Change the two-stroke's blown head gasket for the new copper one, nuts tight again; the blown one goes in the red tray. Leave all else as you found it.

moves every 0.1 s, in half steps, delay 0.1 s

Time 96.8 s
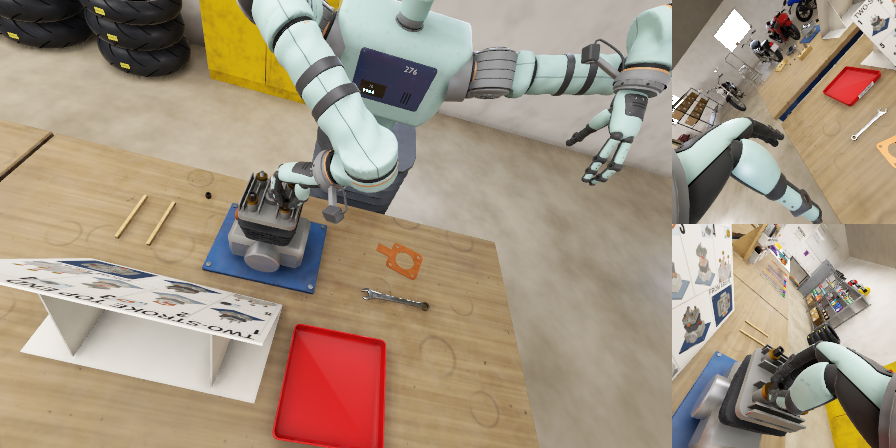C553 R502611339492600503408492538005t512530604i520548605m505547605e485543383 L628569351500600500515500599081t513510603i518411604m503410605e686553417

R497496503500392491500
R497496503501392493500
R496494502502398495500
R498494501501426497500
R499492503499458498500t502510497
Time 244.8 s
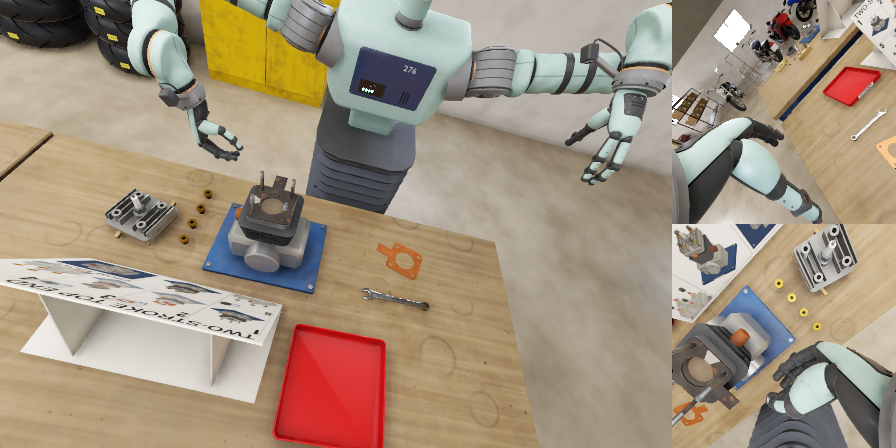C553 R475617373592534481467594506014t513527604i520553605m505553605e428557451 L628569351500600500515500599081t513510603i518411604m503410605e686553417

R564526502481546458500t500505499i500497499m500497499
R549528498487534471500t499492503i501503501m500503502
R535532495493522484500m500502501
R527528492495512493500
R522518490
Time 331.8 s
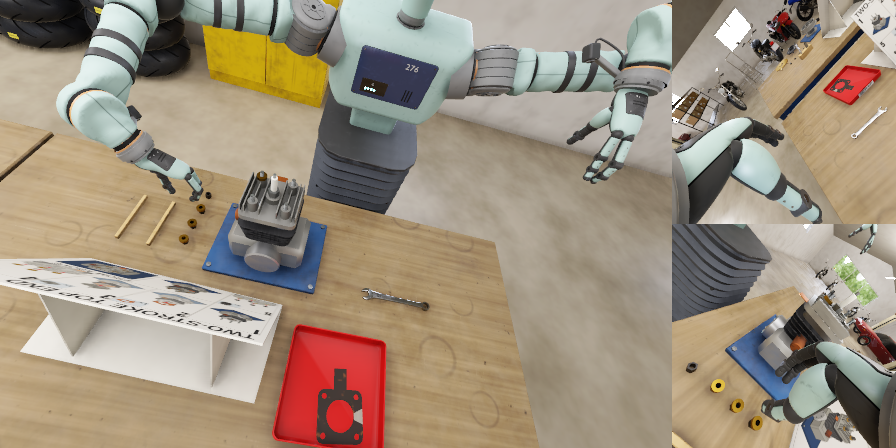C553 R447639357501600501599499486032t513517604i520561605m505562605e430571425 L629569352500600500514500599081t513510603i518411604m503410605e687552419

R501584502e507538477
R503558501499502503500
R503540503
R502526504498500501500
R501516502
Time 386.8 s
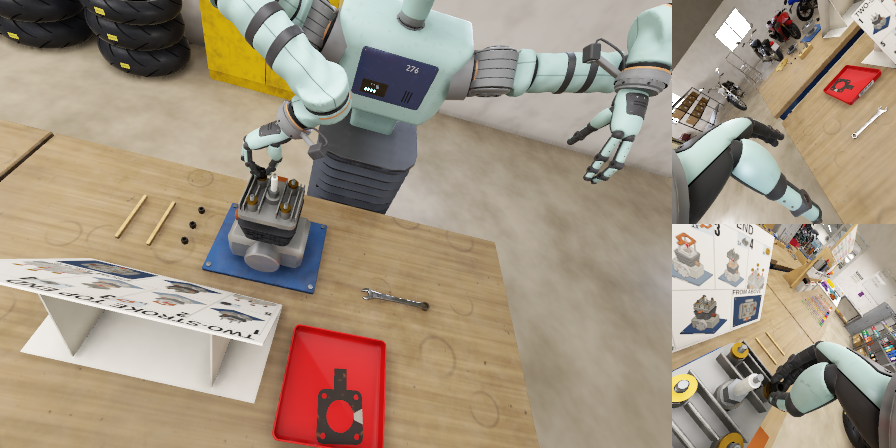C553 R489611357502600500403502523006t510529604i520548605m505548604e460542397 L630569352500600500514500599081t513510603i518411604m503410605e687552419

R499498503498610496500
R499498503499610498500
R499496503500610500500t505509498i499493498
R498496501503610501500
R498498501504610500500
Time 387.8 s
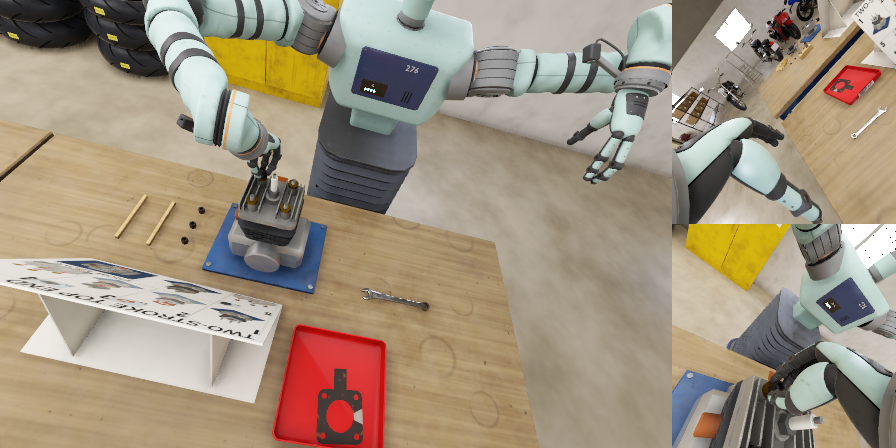C553 R489611357500600500563500578006t512529604i520548606m505548604e444564401 L629569352500600500514500599081t513510603i518411604m503410605e687552419

R497498503501612493500
R497498503500612491500
R498498505498610490500m500499500e460486594
R498498505495610489500
R500498504496604491500
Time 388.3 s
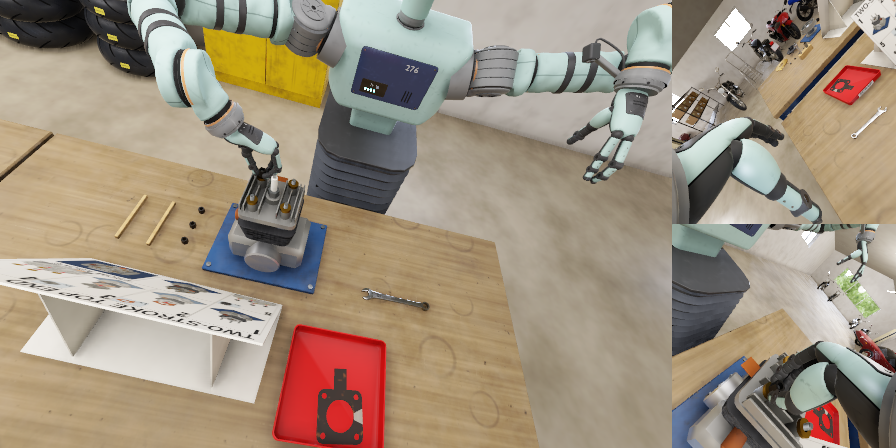C553 R488612357505600500598495483006t512529604i520548605m505548604e431567424 L629569352500600500514500599081t513510603i518411604m503410605e687552419

R502498504495598493500
R502496504496566495500
R503496503497526497500t504509497i498492497m500499500
hold
hold
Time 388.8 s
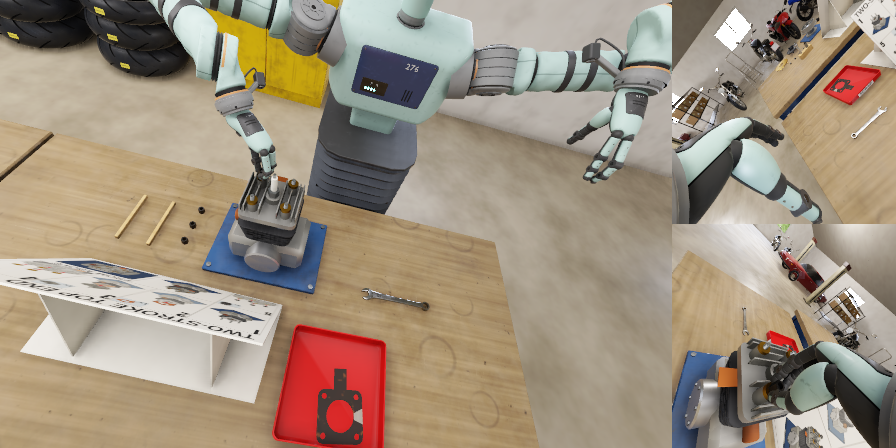C553 R488612357507600493563490423006t512529604i520548605m505548605e428562437 L629569352500600500514500599081t513510603i518411604m503410605e687552419

R502496504494498496500t504508497i498493497
R502496504490498493500t502504499i499497499
R500496504490498491500t500500501i500501500m500501500
R500498504490496491500t500499500
R501498502494486496500t500498500i500502500m500502500
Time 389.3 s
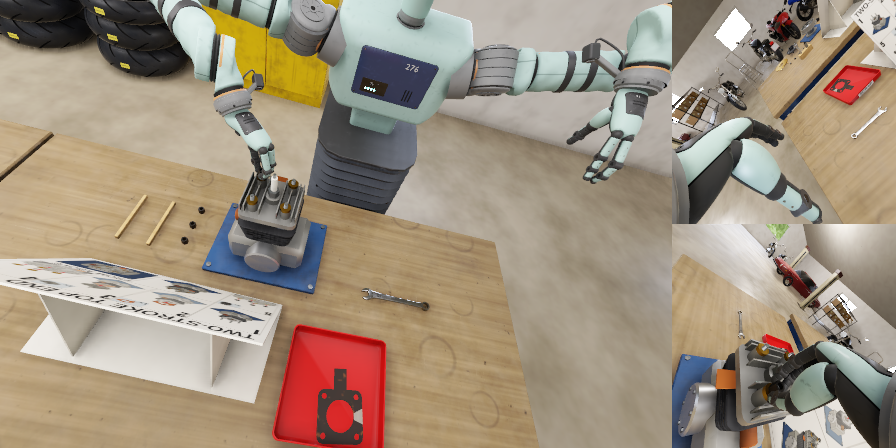C553 R488611357511599487564483425008t512528604i520549606m505548605e428561440 L629569352500600500514500599081t513510603i518411604m503410605e687552419

R500500500500470500500t501498500i500502500m500503500
R499500498503442503500t501496500i500504500m500504500
R499498498505418507500t501493500i500506500m500506500
R501496497505402511500t501493500
R504496498504394518500t500497500
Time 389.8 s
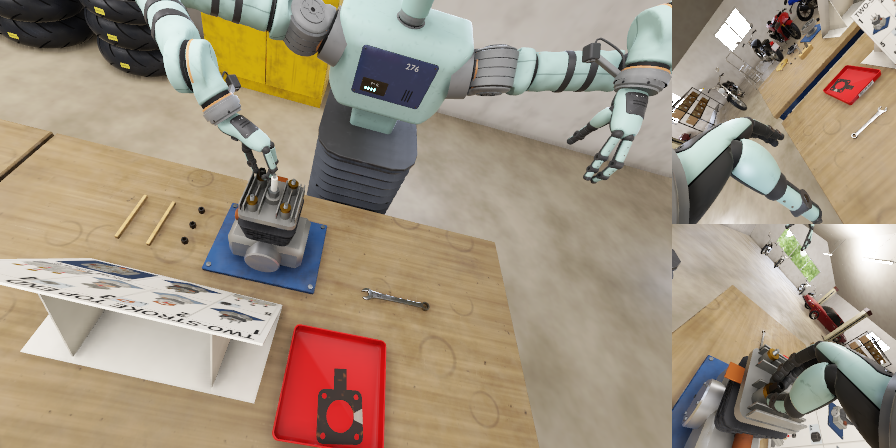C553 R488612357514599495593485467019t512523604i520555606m505554605e429568428 L629569352500600500514500599081t513510603i518411604m503410605e687552419

R504496500500392520500e542506392
R505496502496392517500t500501500
R505494502497390512500t500501500
R503494503496390511500
R502496504495392509500
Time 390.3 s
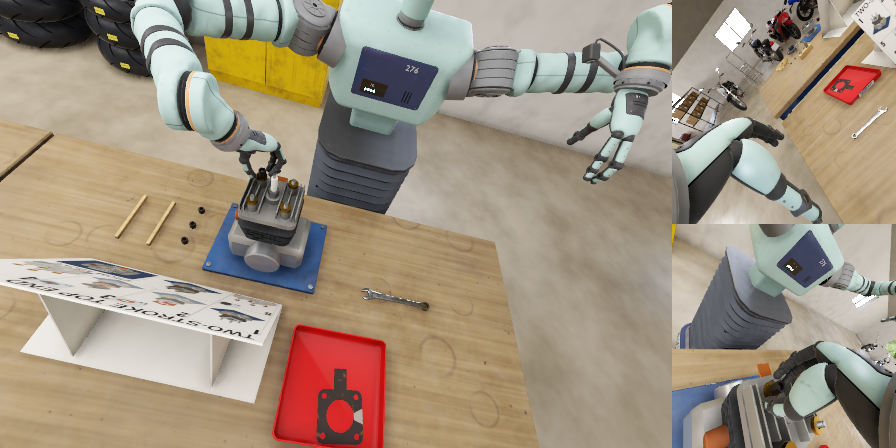C553 R488612357504600501582497557022t513521604i520557606m505556605e439568407 L629569352500600500514500599081t513510603i518411604m503410605e687552419

R499498503496392506500
R499496503495392504500
R499496503493392505500
R499496503493390503500
R497496503495390502500
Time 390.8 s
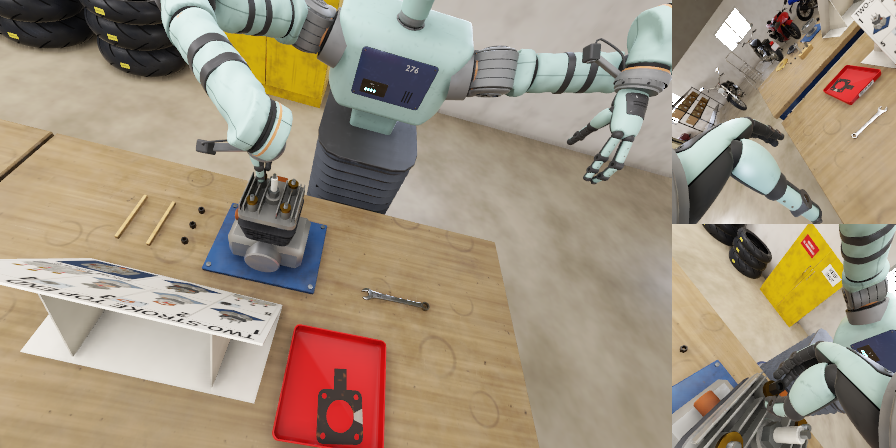C553 R489612357502600497493503600022t513522604i520557606m505556605e454556395 L630569352500600500514500599081t513510603i518411604m503410605e687552419

R497496503499392503500
R498496501501392502500
R498496501500390504500
R498496501501392506500
R499496503500392504500
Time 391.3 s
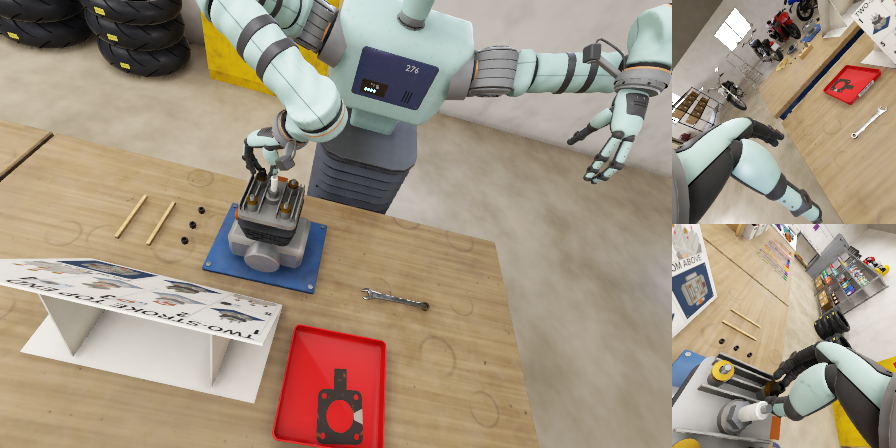C553 R489612357503600499406503533022t513522604i520557606m505556605e459541398 L630569352500600500514500599081t513510603i518411604m503410605e687552419

R499496503499392503500
R499496503499394503500
R497498503499394503500
R497498503496392502500
R499498503496392502500
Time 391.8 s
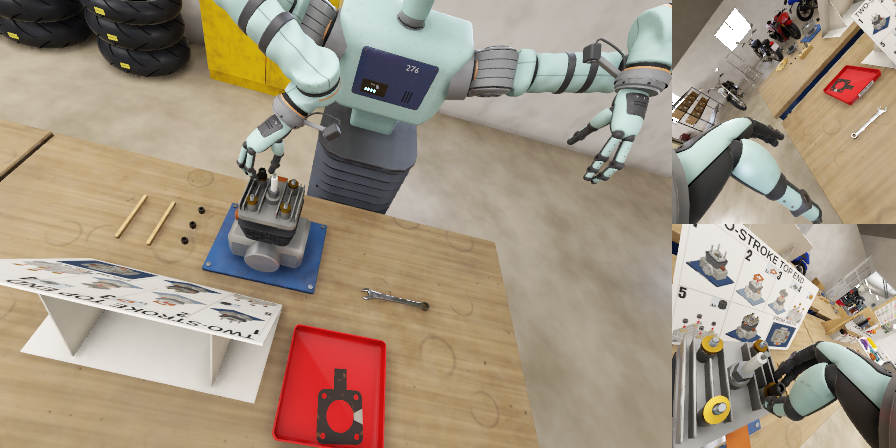C553 R489611357499600500418500442022t513522604i520557606m505556605e450539408 L630569352500600500514500599081t513510603i518411604m503410605e687552419

R497498503492394501500
R497498503486396502500
R496496506487426501500
R497496503493472499500
hold
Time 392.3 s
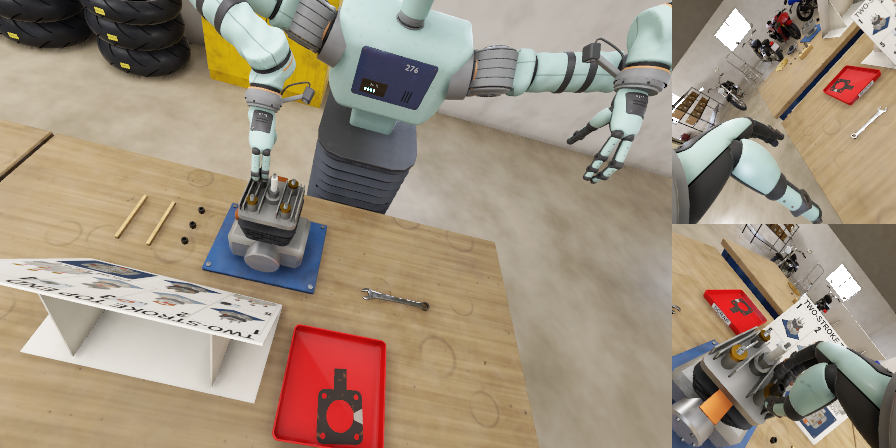C553 R488611358499600490501490400022t513522604i520557606m505556605e434548431 L629569353500600500514500599081t513510603i518411604m503410605e687552419

R500498500501500497500
hold
hold
R499496503500500500500t500501500i500498500
R498498501503498501500t500505500i500494500m500496501
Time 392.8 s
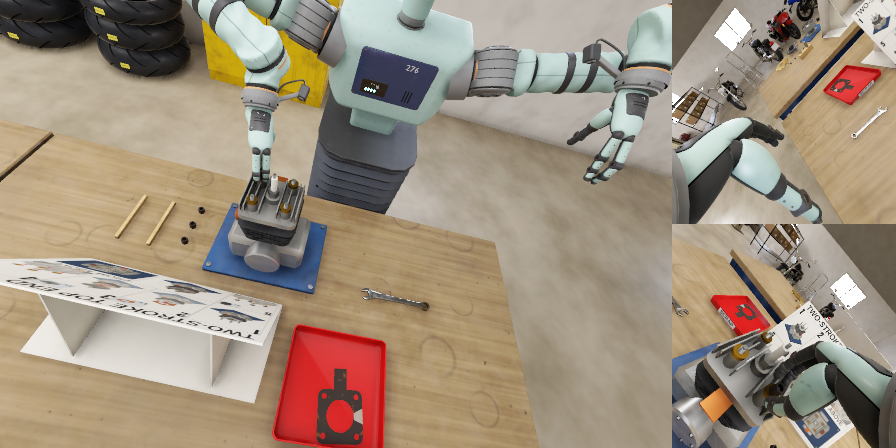C553 R489611357500600491501491400022t513522604i520557606m505556605e434549432 L629569352500600500514500599081t513510603i518411604m503410605e687552419

R500498500504498500500
R501498502504500500500t500505500i500494500m500495500
R501496502504502500500t500504500i500494500m500494500
R499496503504504500500t500504500i500494500m500494500
R498498501504514498500t500499500i500493500m500494500
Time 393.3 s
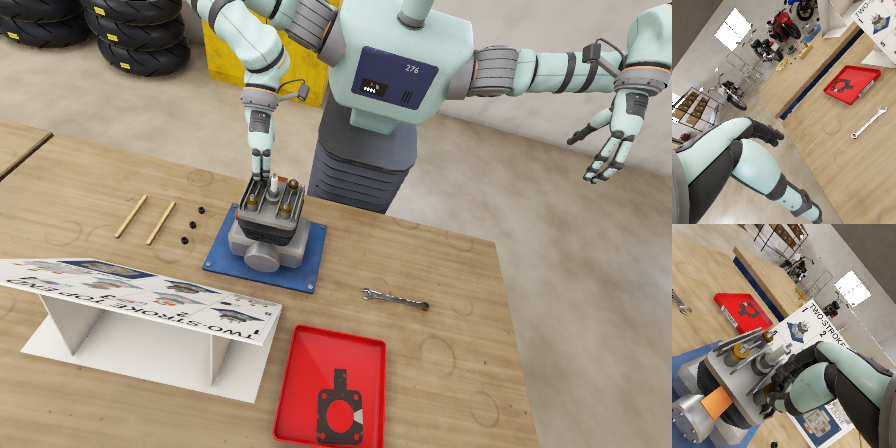C553 R489611357500600495501495400009t513527605i520549606m505550606e434548431 L629569352500600500514500599081t513510603i518411604m503410605e687552419

R500498500504530498500t500502499i499497499m500499499
R501498502504564500500t501507498i498496498m500498498e530470445
R501498502506594499500t501512497i498495497m500497498
R501498502504608498500t502512497i499494497m500496498
R499498503502610499500t502514496i499493497m500494498
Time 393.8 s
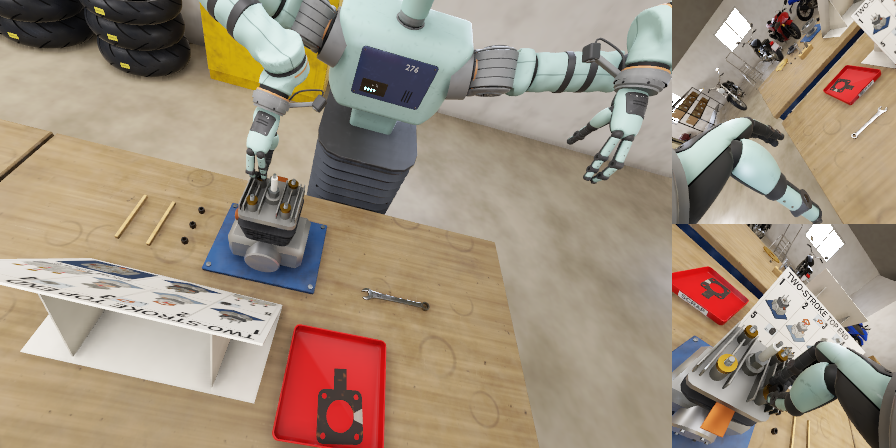C553 R489612357500600499456499410006t512527604i520546607m505547605e441543420 L629569352500600500514500599081t513510603i518411604m503410605e687552419

R499498503503610501500i499494497
R499498503502610499500t503513496i498496498
R499498503501610497500
R500498504501610497500
R500498504498608496500
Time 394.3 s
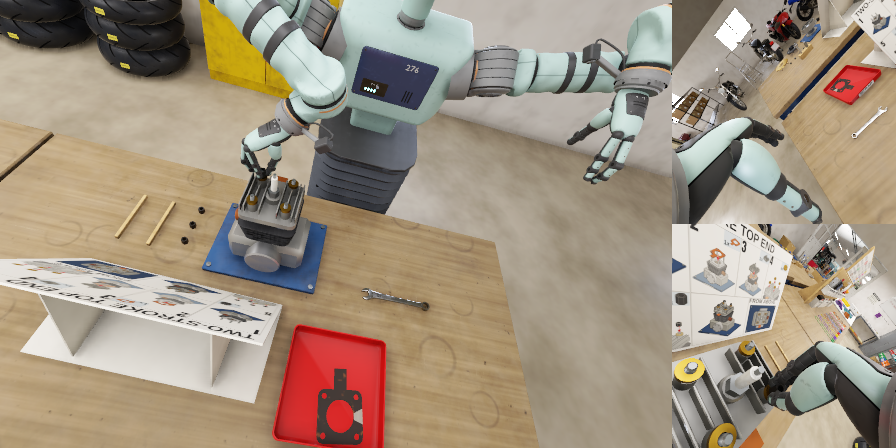C553 R488612357502600500400502495005t511528605i520544606m506547606e457540401 L630569352500600500514500599081t513510603i518411604m503410605e687552419

R500498504498610496500
R502498504498610496500
R502498504499608498500
R501498502500608500500t504513496i499495497
R503498501503610501500
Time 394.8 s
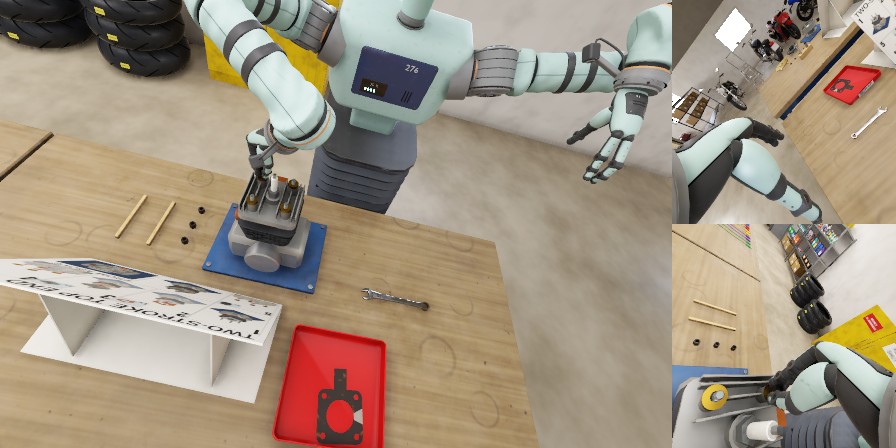C553 R488612357503600496455505589005t512528605i520544606m506548606e457550394 L629569352500600500514500599081t513510603i518411604m503410605e687552419

R503498501504610500500
R502498499506608499500
R500498500504608498500
R500500500502608499500
R500500500501610497500
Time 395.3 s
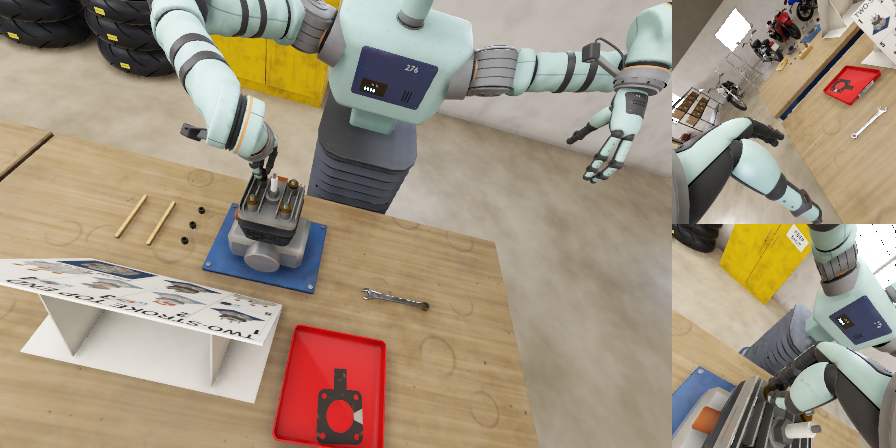C553 R488612357500600500546500589005t512528605i521544606m506548606e447562399 L629569352500600500514500599081t513510603i518411604m503410605e687552419

R498498501500610496500
R497498499501610493500
R497498499500610491500e455500587
R496498502498610490500
R496500502496608491500
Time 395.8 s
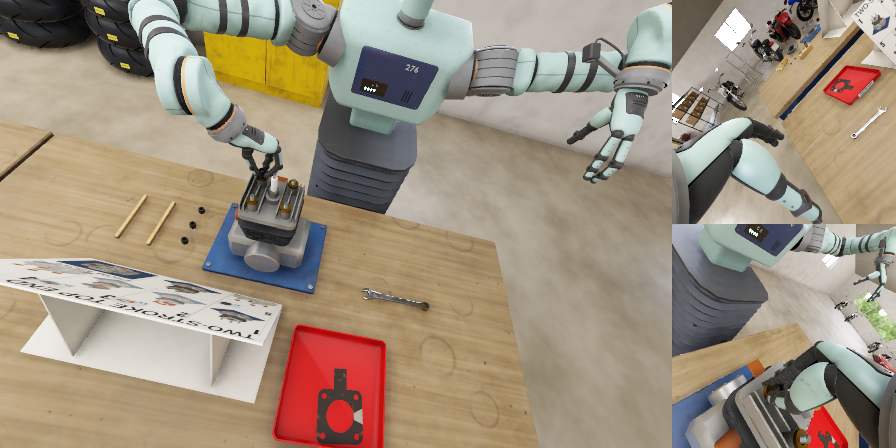C553 R489612357504600501600496503005t513528605i521544606m506547606e433569419 L629569353500600500514500599081t513510603i518411604m503410605e687552419

R496500502497602493500
R497498503496596495500
R499498503496566495500
R499498503496526495500
hold
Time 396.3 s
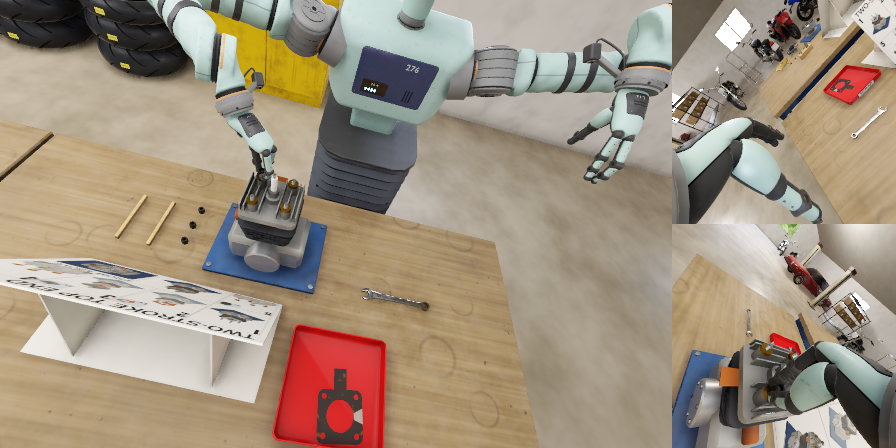C553 R489612357507600493565490424005t513529605i521544606m506547606e428563437 L630569352500600500514500599081t513510603i518411604m503410605e687552419

hold
R498498501495498498500t504511497i499498499m499494497
R497498503490498493500t502505499m500497499
R497498503490498491500t499500500i500501500m500501500
R497498503490494491500t500499500m500501500
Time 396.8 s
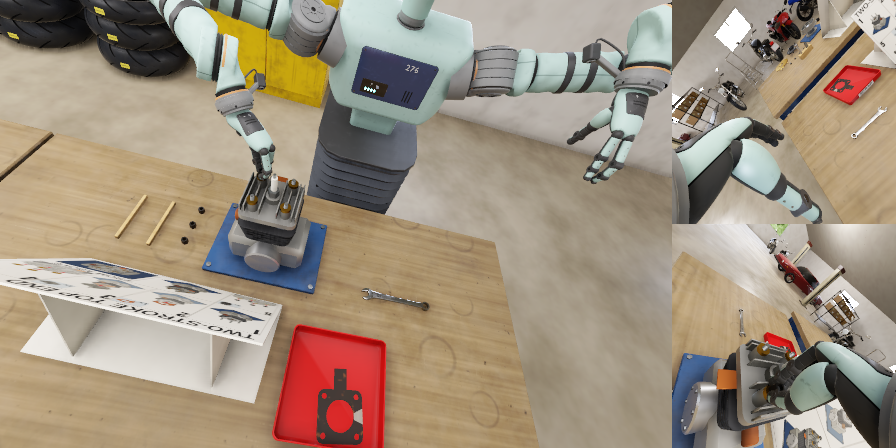C553 R488612357511599488563484424005t513529605i521545606m506548606e428562440 L629569352500600500514500599081t513510603i518411604m503410605e687552419

R497500503493484494500t500498500i500502501m500502500
R498500501498470501500t500497500m500502500
R497502499502442505500t500495500i500506501m500504499
R499500498503416507500t500489500i499513499m500508499
R501498497505402511500t500489500i498510497m500507499
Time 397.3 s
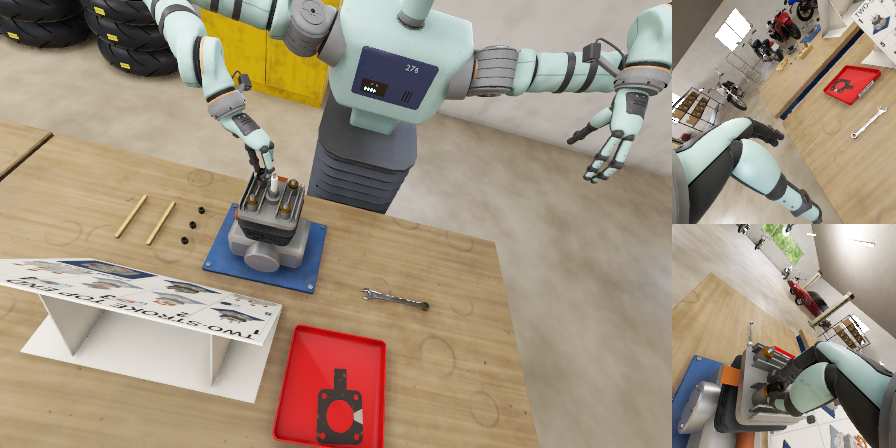C553 R488612357515598490580482443011t513526604i521548607m506551606e428565437 L630569353500600500514500599081t513510603i518411604m503410605e687552419

R504496498503396516500t500495500i499509497m500504500e528522396
R504496500499396518500t500501500i500503499
R505494502496394517500t500505500i500500501m500499500
R505494502497394512500
R505496502498396510500
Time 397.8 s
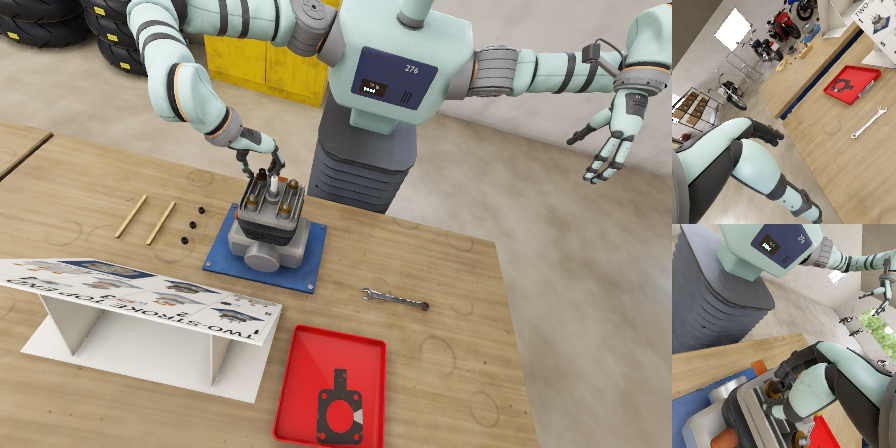C553 R488612357505600501594495534026t513519605i520558605m506557606e436570412 L629569352500600500514500599081t513510603i518411604m503410605e687552419

R503496503496396506500
R502496504495394504500
R502496504495394504500
R501496502495394504500
R499496503495394502500
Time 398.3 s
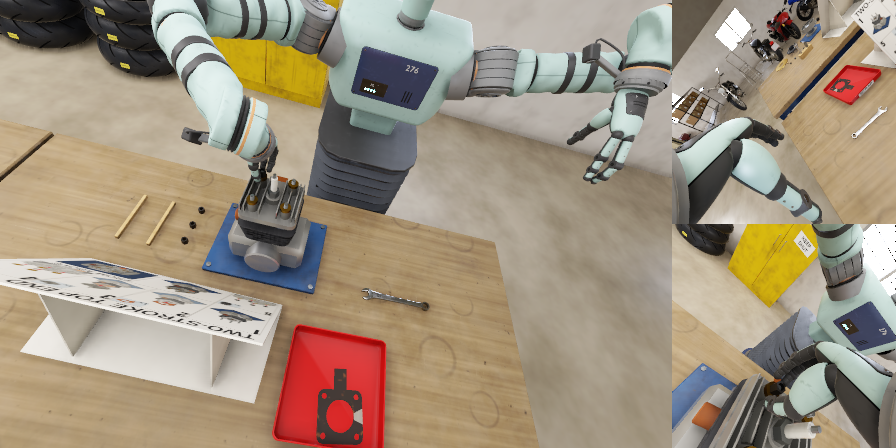C553 R489612357501600498522501598022t513522605i520557606m506557605e450560396 L629569352500600500514500599081t513510603i518411604m503410605e687552419

R500496504494394501500
R497496503496394500500
R496496502500396500500
R499496503502396504500
R501496502501398506500
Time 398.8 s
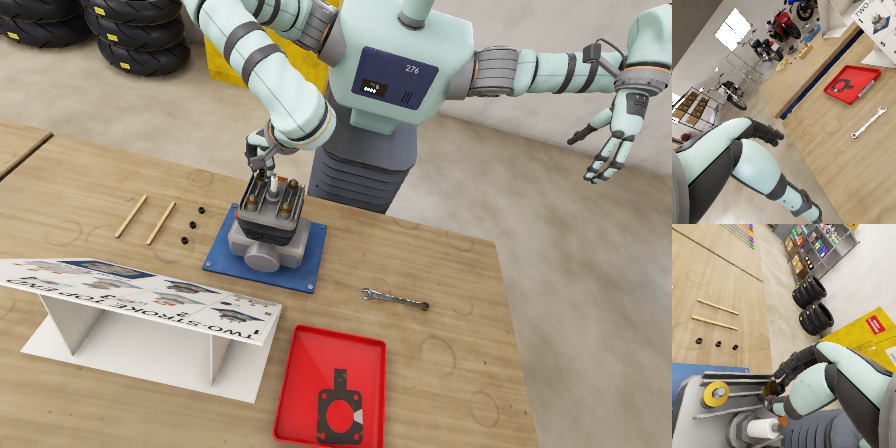C553 R488612357504600497429505570022t513522605i520557606m506557605e458547395 L630569352500600500514500599081t513510603i518411604m503410605e687552419

R501496502501398506500
R499496503502398504500
R499496503501398502500
R499496503499400503500
R497498503498434501500
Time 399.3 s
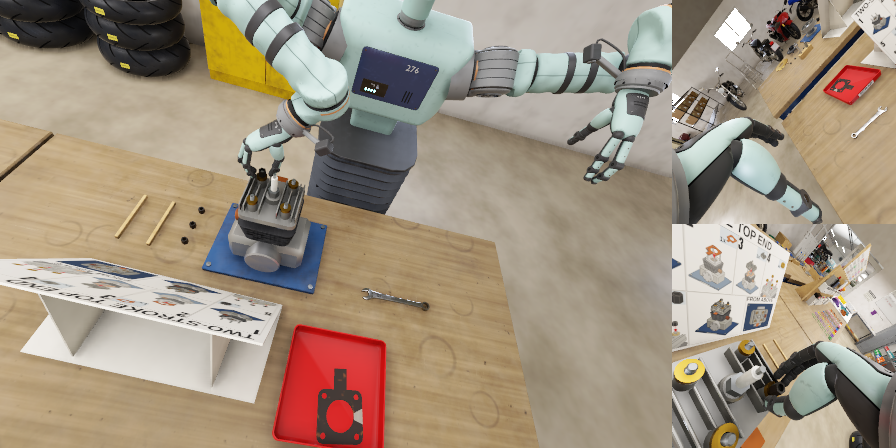C553 R489612357501600501403501477022t513522605i520557606m506557605e456539402 L630569352500600500514500599081t513510603i518411604m503410605e687552419

R499498503497476499500
hold
hold
R498496501502530499500t500501500i500497500m500498500
R497496503502554499500t500505500i500493500m500495500
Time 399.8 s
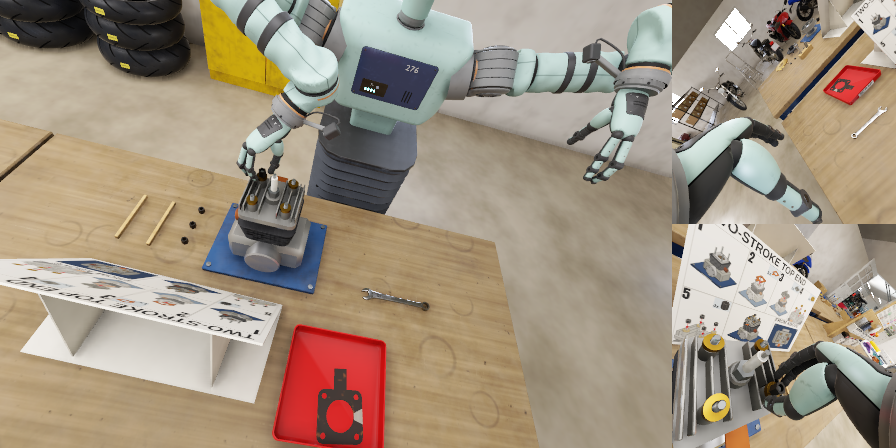C553 R489612357500600500414500449022t513522605i520557606m506557605e451539407 L630569352500600500514500599081t513510603i518411604m503410605e687552419

R501498502500540500500m500495500
R501498502t500505500i500493500m500494500
R499498503500502500500t500505500i500493500m500494500
R497498503500504500500t500505500i500493500m500499500
R499498503500514500500t500501500i500496499m500498499
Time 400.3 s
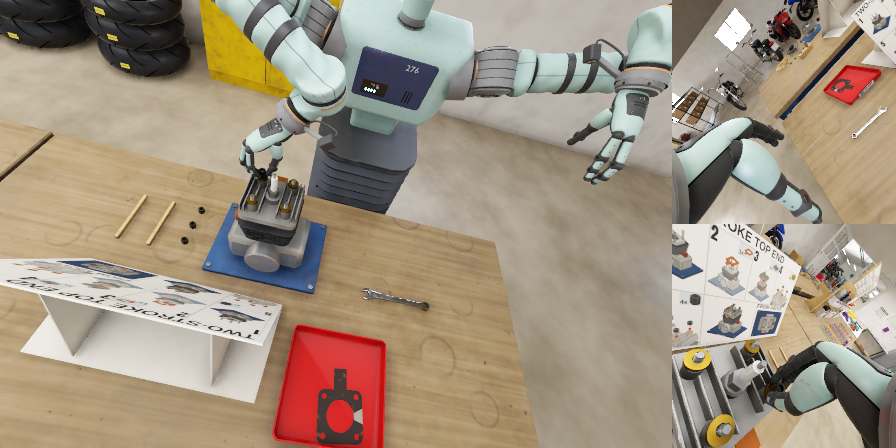C553 R489612357500600500403500474009t513527605i520549606m506551606e455539403 L630569352500600500514500599081t513510603i518411604m503410605e687552419

R499498503499532498500t500506498i499497498m500496498
R499498503500564496500t500508497i499496498m499495498
R499498503500594496500t501509497i499498498m499494498
R500498504498608496500i500498498
R501498506498610496500t502510497i500498498m500494497
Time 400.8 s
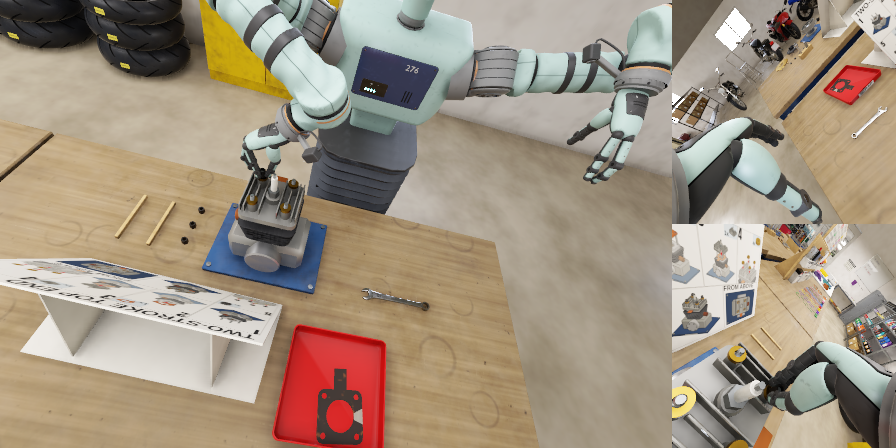C553 R488612357503600500402503522007t512528605i520544606m505550606e459541398 L629569352500600500514500599081t513510603i518411604m503410605e687552419

R501498506498610496500t503510497i499498498m500493497
R502498504500610500500t503511496i499498497m500492496
R503498503503610501500
R503498501503610501500
R501498502504610500500t502510497i498496498e459562511
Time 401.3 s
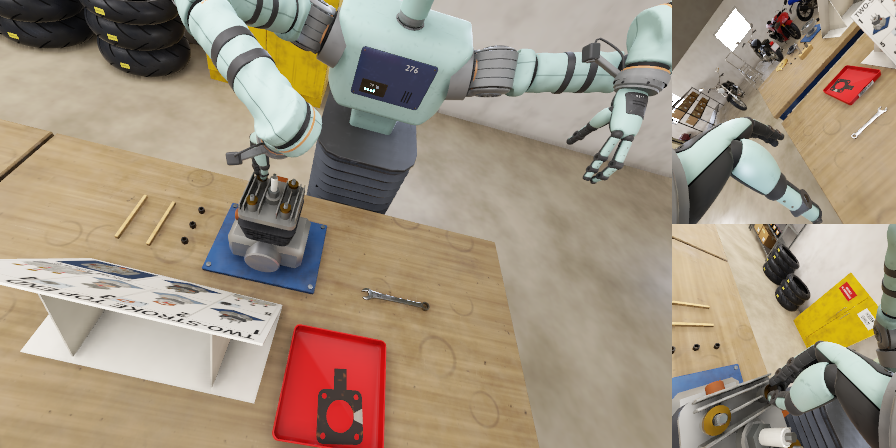C553 R488612357501600497472504596007t512529604i520546606m506551606e457551394 L629569352500600500514500599081t513510603i518411604m503410605e687552419

R501498502504610498500
R501498502504610498500t502508498m499493497
R501498502502610499500t503509497i499493498m499492497
R500498500501610497500t503510497
R500498500500610496500
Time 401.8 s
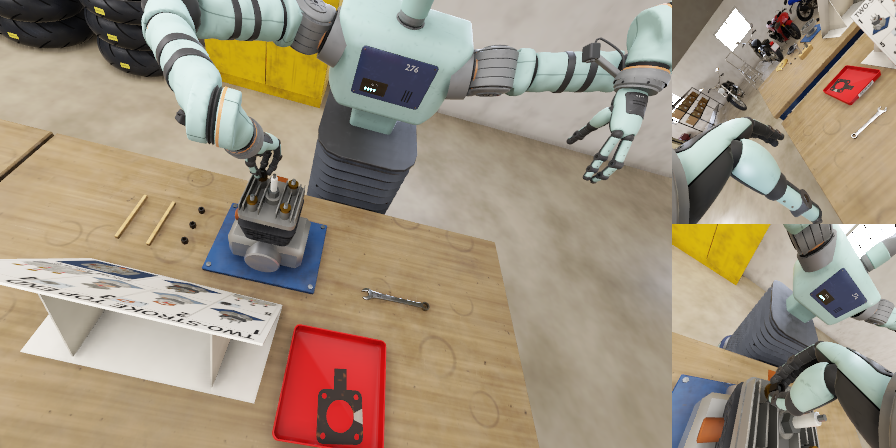C553 R488612357500600501578500563007t511529604i521546605m506551606e439569407 L629569353500600500514500599081t513510603i518411604m503410605e687552419

R498498501501612493500i498495498
R498498501500612489500
R498498501496610491500
R499498503496604491500
R500496504497568493500
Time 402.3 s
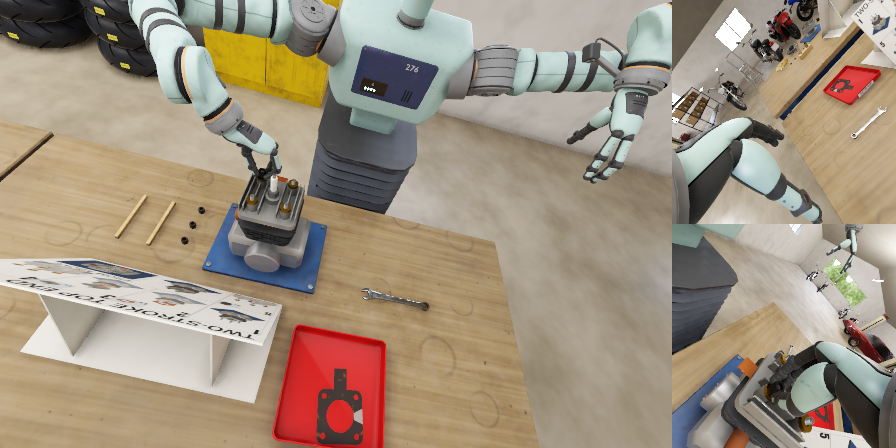C553 R488612357506600499596494472006t508530603i521547606m505551606e430569426 L629569352500600500514500599081t513510603i518411604m503410605e687552419

R500496504497532497500
R501498502497518499500
R501496502498514501500
R501496502500512500500t509508498m500498499
R500496500500514500500
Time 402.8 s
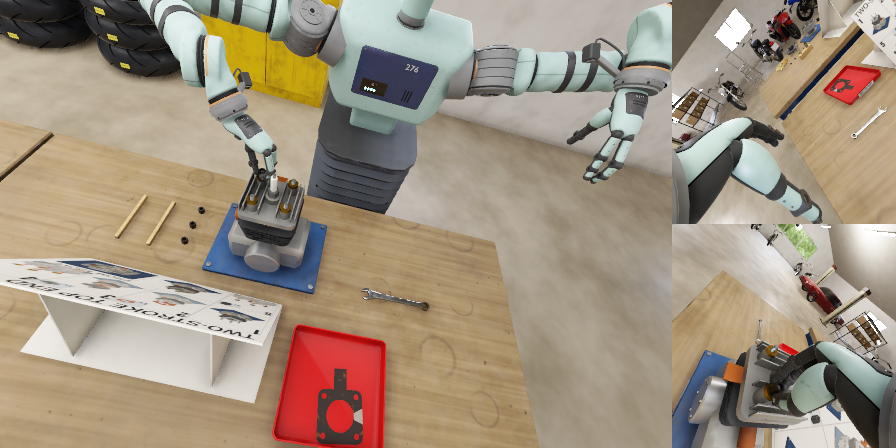C553 R488612357508600494578490439004t507530603i521547606m505548605e428565435 L629569352500600500514500599081t513510603i518411604m503410605e687552419

R500498500500514500500
R500498500498514501500
R500496500498514501500
R500496500500514500500
R500498500500514500500
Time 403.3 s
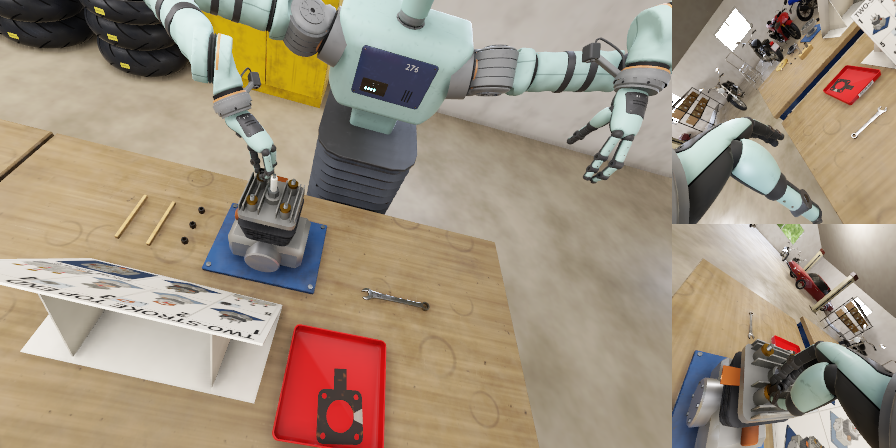C553 R488612357507599493569490429005t510530604i521547605m505548605e428564436 L629569353500600500514500599081t513510603i518411604m503410605e687552419

R500498500499514503500
R501498502501514502500t505509497i498493497e497512499
R514500502502506504500e493552484
R518500501499506503500e492610473 Le499500498
R499496503499516498500e496630486
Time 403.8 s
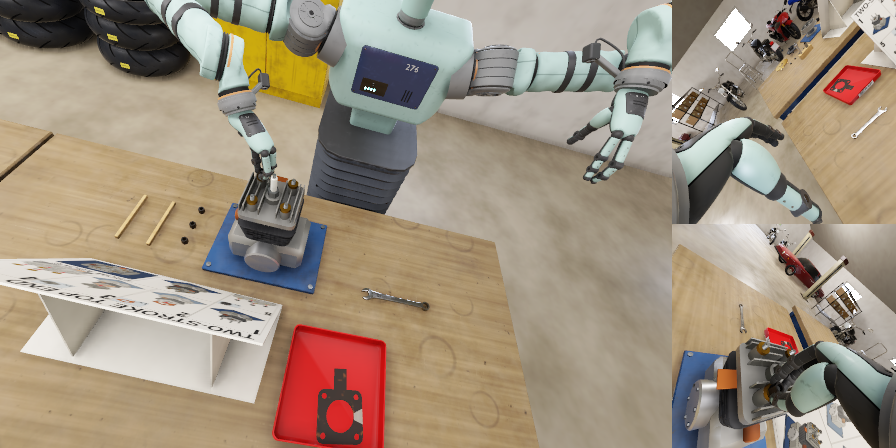C553 R489612357505600493561492421005t508528604i520545605m505547604e427569436 L629569352500600500514500599081t513510603i518411604m503410605e687552419

R493496503499514498500t506512497i499497499m500498499e498582501
R499498503t504509498i498494498e499528503
R502498504500500500500t503506499
R499498503t504505499i498494498m500498499
Rt504507499i498493498
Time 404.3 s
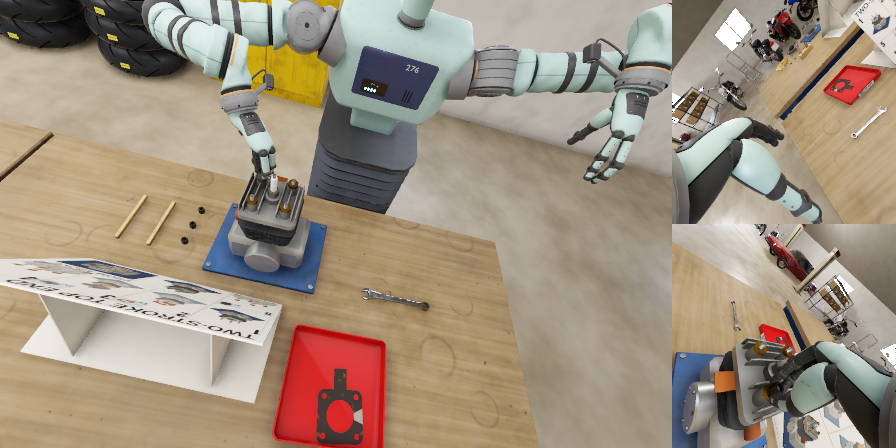C553 R489612357506600492555490417005t508529604i520546605m505547604e427586435 L630569352500600500514500599081t513510603i518411604m503410605e687552419

Rt502504499i499496498
Rt500501500i500499500m500499500
R499498503500498500500t500499500i500501500m500501500
Rt500498500i500501500m500502500
R499496503500498500500t500497500i500502500m500502500
R501492502500496500500t500497500i500502500m500503500
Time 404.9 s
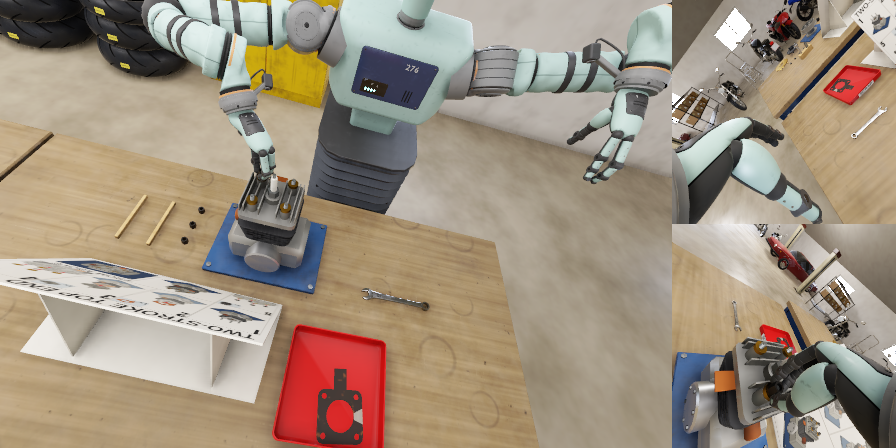C553 R488612357506600492555490417008t508528604i520548606m505548605e427586435 L629569352500600500514500599081t513510603i518411604m503410605e687552419

R501488502t502494500i500509499m500507500
R501482502t503496500i500508499
R499474503501498502500t503498500i500505499
R501472502503498503500t503499500i500502500m500502500
R501468502506500504500
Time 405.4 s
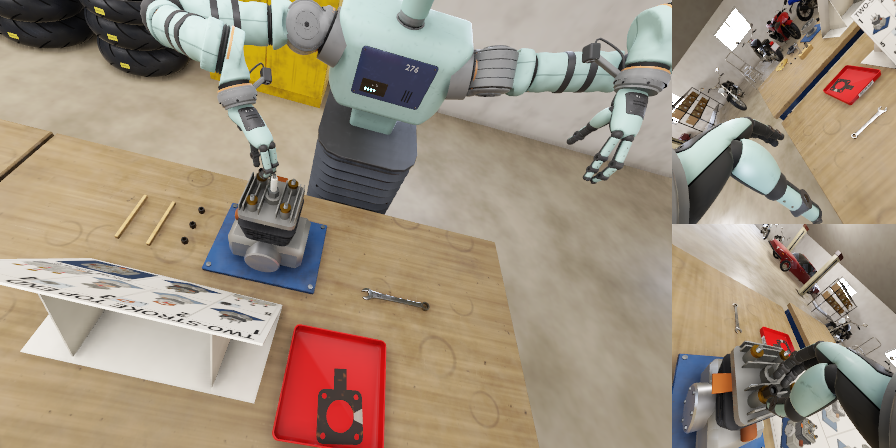C553 R488608357505600493557491419021t510522604i520556605m505555605e427584434 L629569352500600500514500599081t513510603i518411604m503410605e687552419

R498458501510498507500
R487454501510496507500
R466470502506490504500
R440486502503482503500
R414494503501474502500
